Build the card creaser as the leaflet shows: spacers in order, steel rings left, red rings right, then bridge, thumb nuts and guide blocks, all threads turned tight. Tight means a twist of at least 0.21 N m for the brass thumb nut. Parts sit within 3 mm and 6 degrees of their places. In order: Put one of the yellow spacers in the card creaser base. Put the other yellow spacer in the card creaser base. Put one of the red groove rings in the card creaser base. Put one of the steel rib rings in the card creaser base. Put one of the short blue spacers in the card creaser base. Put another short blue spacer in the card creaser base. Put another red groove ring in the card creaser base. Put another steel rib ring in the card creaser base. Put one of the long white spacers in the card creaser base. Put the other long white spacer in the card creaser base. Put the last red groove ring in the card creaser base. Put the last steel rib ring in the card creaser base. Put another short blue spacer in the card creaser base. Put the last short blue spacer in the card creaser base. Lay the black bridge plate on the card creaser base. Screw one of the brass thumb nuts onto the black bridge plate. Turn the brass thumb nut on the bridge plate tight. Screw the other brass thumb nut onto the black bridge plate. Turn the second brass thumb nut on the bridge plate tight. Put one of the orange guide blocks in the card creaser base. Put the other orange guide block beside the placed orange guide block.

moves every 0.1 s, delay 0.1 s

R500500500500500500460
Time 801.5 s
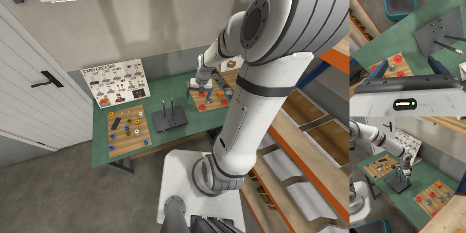C559 R534637364500600501400500510110e538518294

R500500500500488500460
R500500500500470500460
R500500500500458500460
R500500500500455500460
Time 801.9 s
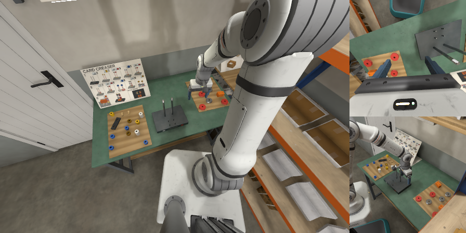C559 R534637364500600501402500480089e538518294

R500499500500455500460
R500499500500455500467
R500500500500455500500
R500500500500455500500
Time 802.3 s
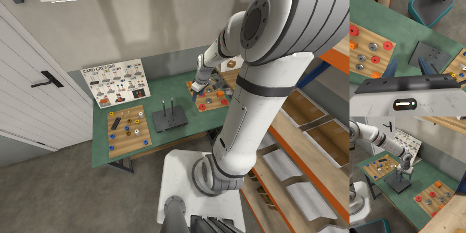C559 R534637364500600501444500417049e538518294

R500500500500455500500
R500500500500455500500
R498498499500467500500
R495494498500486500500
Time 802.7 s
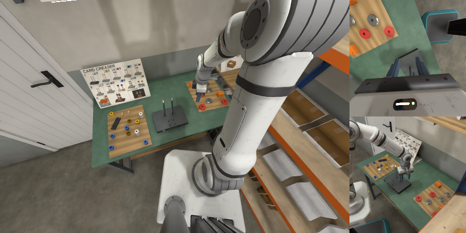C559 R534637364500600500498500400043e538518294

R489488496500495499500
R483482494501496497500
R480479493501493495500
R480479493501488492500
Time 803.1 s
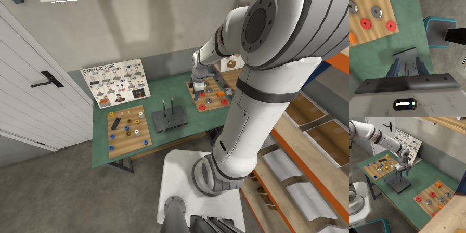C559 R528631362503600501509501400043e536517290

R481480494501486491500
R481480494502485491500
R481481494503485491500
R481480494503485491500
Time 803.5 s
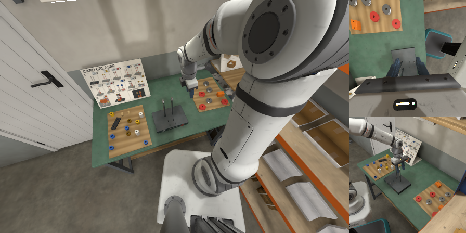C559 R519621359517598507533501406043e533514281

R481480494503485491500
R481481495504485491500
R481481495505485492500
R481480494505485492500
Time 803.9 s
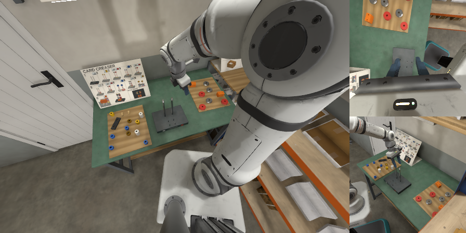C559 R510613357528594518554501416043e532513274

R481480494506485492500
R480481495506485493500
R480481495507485493500
R480481495507485493500
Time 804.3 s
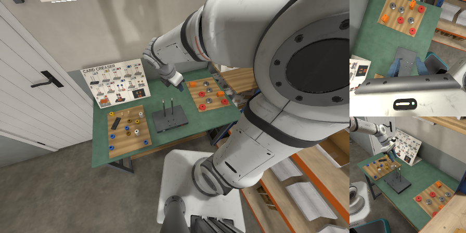C559 R503605355532589532570501428043e533512269

R480481494507485494500
R479481494508485494500
R479482494508486495500
R478482494507487496500
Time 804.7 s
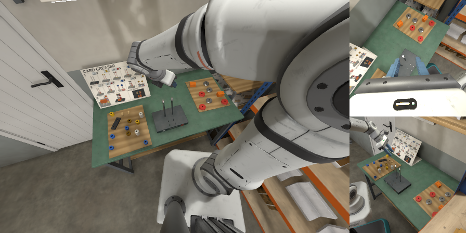C559 R492596352531580551585501448043e536512263

R477485494505490497500
R477489493503494498500
R481495495
R488500497500499500500
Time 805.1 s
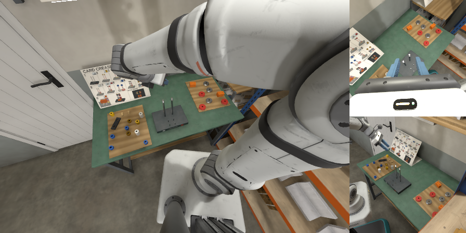C559 R483591349528576558590500457043e535512263

R494501498
hold
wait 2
R500501500
R500504500e500504500
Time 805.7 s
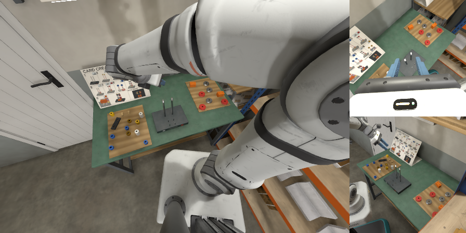C559 R481591348527576558590500457043e534512263

R500510500e500511500
R500517500e500518500
R500522500e499521500
R500527500e498521501
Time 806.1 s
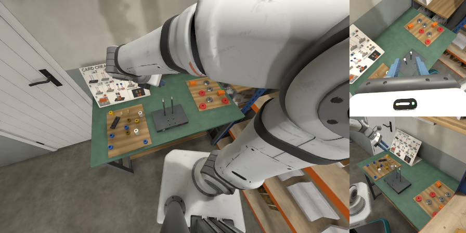C559 R481591348527576558590500457043e534512263

R500524500e499520501
R500520500e500520500
R500519500e500520500
R500520500e500520500
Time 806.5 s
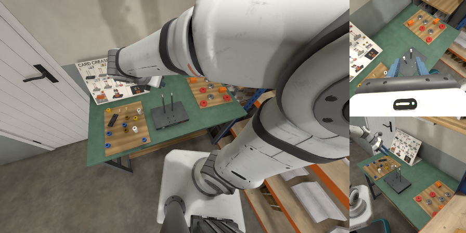C559 R481593348527576558590500457043e534513263

R500520500e500520500
R500520500e500520500
R500519500e500520500
R500519500e500520500
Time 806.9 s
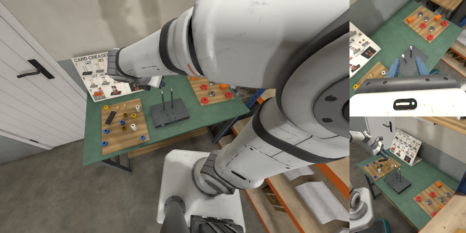C559 R481593348527576558590500457043e534513263

R500519500e500520500
R500517500e501520499
R500512500e502519498
R500506500e502511499
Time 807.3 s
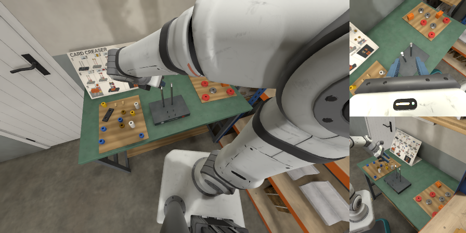C559 R481593348527576558590500457043e534512263

hold
hold
hold
hold
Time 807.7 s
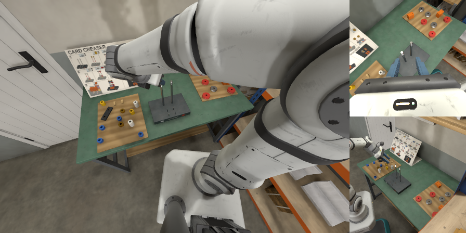C559 R481591348527576558590500457043e534512263

hold
B498500494
B495500482
B491500465
R501500500 B487500447
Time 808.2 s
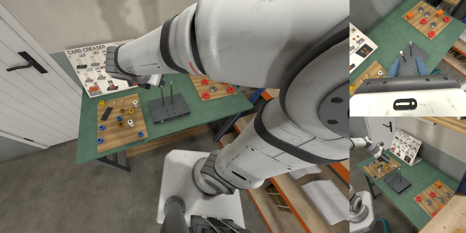C559 R481591348527576558590500457043e534512263

B483501431
R501500500 B480501415
B478502405
R501500501 B477502397
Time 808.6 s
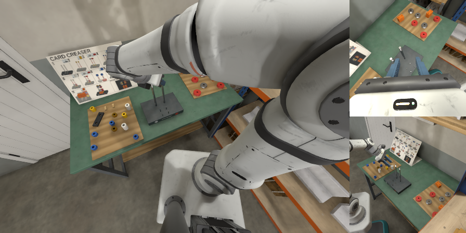C559 R482591349527576558590500457043e535512262

B477503394
R499500499501501500500 B480502397
B482503404
R500500501500500500500 B485505419
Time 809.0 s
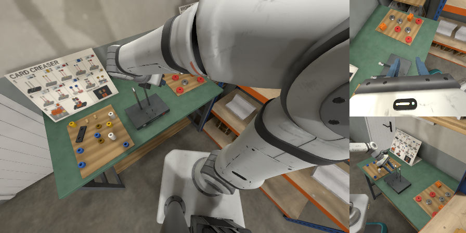C559 R482591349528576559590500457043e534512263

B490504436
R501500501 B494504453
B498506473
B506505481
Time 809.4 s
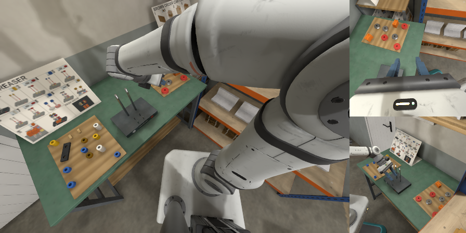C559 R481591349527576558590501457043e533512262

R500500501 B516505477
B526504464
B535503447
R501501501 B542501430
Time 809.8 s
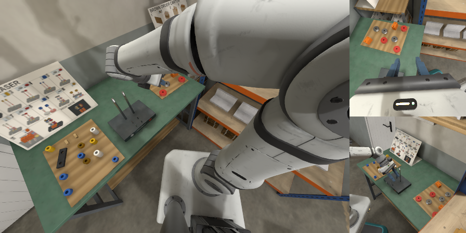C559 R481591349528576559590500457043e534512263

R502501502 B547500418
B550499413
R500500500 B549498411
B546496413
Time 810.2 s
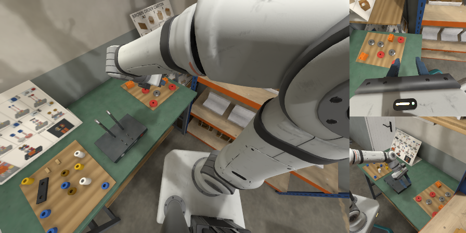C559 R482591349528576559590500457043e534512263

B539496420
B532495432
B522493450
B511493470
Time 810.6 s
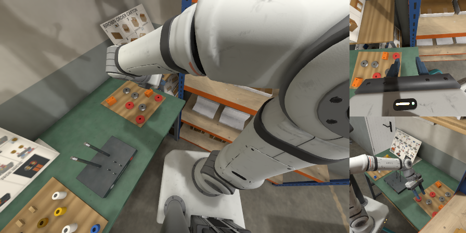C559 R482591349528576558590500457043e534512263

B504491489
R498499496500499500500 B502490504
B501490516
R500500501500500500500 B501490532
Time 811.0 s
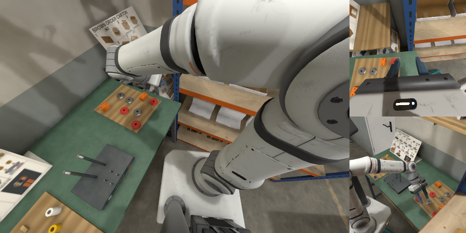C559 R481591349527576559590500457043e534512263

B501490548
R499500499 B501491563
B501491576
R499500499 B500491587
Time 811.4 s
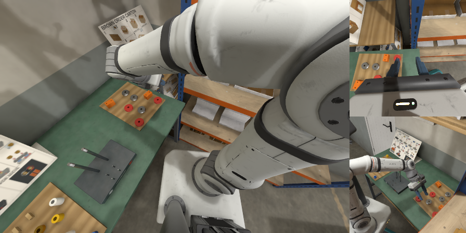C559 R481591348527576559590500457043e534512263

B500491596
R500499499500499500500 B501492604
R499500500 B502493615
B501492621
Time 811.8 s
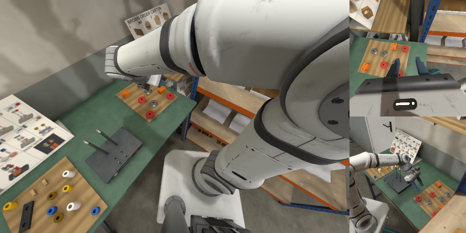C559 R481591348527576559591500458043e534512263

B502493624
B505496625
B504493624
B502491622
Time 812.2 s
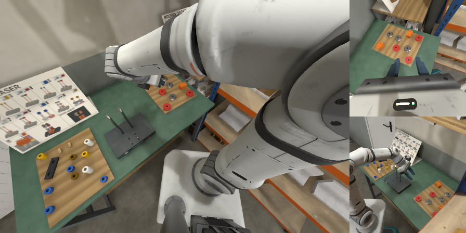C559 R481592348527577558591500458043e535512261

B505495617
B505494611
B501489598
B504493587
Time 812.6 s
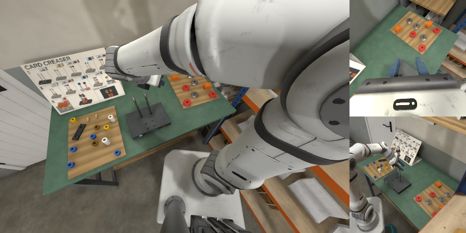C559 R481592348527577558591499458043e536512261

B505494582
R498503503 B502489569
R506496496 B504492561
B505492553
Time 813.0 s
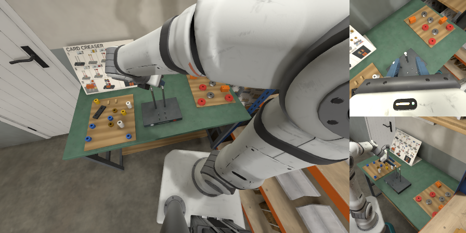C559 R481591349527576559591501458043e533512264

R498502503 B504490543
B505490534
R501500500500501500500 B505490524
R499502503
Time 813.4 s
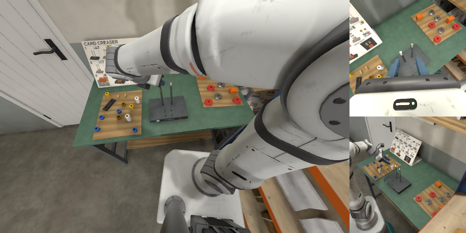C559 R481591348527576559591500458043e534512263

hold
R501499499
hold
hold
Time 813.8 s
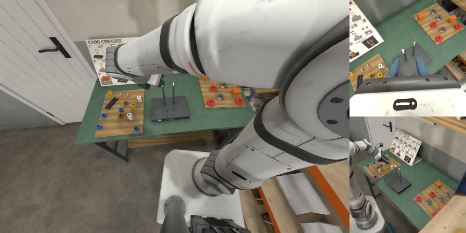C559 R481591348527576559590500457043e534512263

hold
hold
hold
hold
